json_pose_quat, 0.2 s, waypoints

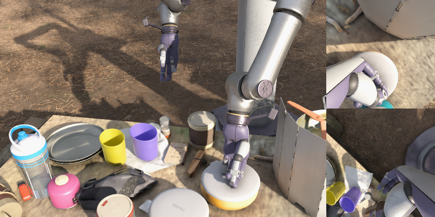R 386 -198 178, 86 45 -25, -22 -11 -97, 50, tips 17 19 136, 26 85 138, 6 85 138, -11 31 88. L 677 202 79, 90 19 -40, 39 10 92, 0, tips 19 -43 137, 23 -56 138, 5 -32 126, -11 -29 79. Camera 1308 470 735, -68 -51 -53, -56 83 -8
{"right": {"position": [0.386, -0.198, 0.178], "rotation": [0.526, -0.674, 0.413, -0.315], "gripper": 0.050, "thumb": [0.017, 0.019, 0.136], "index": [0.026, 0.085, 0.138], "middle": [0.006, 0.085, 0.138], "ring": [-0.011, 0.031, 0.088]}, "left": {"position": [0.677, 0.202, 0.079], "rotation": [0.350, 0.521, 0.655, 0.421], "gripper": 0.000, "thumb": [0.019, -0.043, 0.137], "index": [0.023, -0.056, 0.138], "middle": [0.005, -0.032, 0.126], "ring": [-0.011, -0.029, 0.079]}}

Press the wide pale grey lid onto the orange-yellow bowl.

{"right": {"position": [0.387, -0.198, 0.178], "rotation": [0.525, -0.674, 0.413, -0.315], "index": [0.025, 0.085, 0.138], "middle": [0.005, 0.085, 0.137], "ring": [-0.011, 0.030, 0.087]}, "left": {"position": [0.673, 0.201, 0.067], "rotation": [0.353, 0.517, 0.645, 0.438], "gripper": 0.001, "thumb": [0.017, -0.047, 0.135], "index": [0.023, -0.054, 0.137], "middle": [0.005, -0.055, 0.137]}}
